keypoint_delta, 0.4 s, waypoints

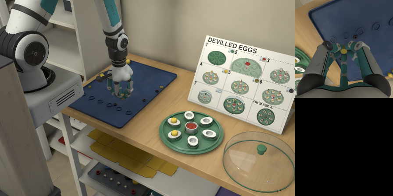R -138 785 1124, -1 100 0, 27 0 96, 18, tips 0 -18 146, 17 -6 146, 10 14 146, -10 13 146, -16 -6 147. Base. Camera 867, -2 58 81, 100 4 0

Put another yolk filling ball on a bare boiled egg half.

R597500470507500513499501485t500503499i495501498m498497499r503497498l505502498 B500500500
